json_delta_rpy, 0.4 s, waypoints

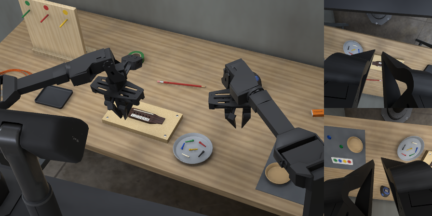R 351 -232 203, 3 -5 -100, -23 97 -6, 15. L 281 78 226, 1 -7 -100, 18 98 -7, 14. Camera -628 -434 1314, 64 28 -72, 32 -94 -8

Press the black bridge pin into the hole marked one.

{"right": {"position": {"x": -0.3, "y": 31.6, "z": -30.0}, "rotation": {"roll": 0.6, "pitch": 0.7, "yaw": 38.0}}, "left": {"position": {"x": 23.8, "y": -7.7, "z": -15.0}, "rotation": {"roll": 0.4, "pitch": -15.5, "yaw": -27.8}}}
